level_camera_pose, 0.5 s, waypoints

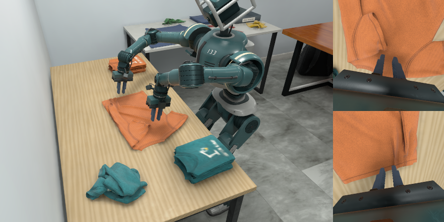R -266 781 1318, -19 98 -9, -85 -21 -48, 20. L -56 779 1053, -17 98 -10, 86 20 47, 22. Base. Camera 1619, 0 57 82, 100 0 0
R433695579481598491415479452020 L486695513483598490586520547022 B500500500

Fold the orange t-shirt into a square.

R434695579481598491415479452020 B499496500
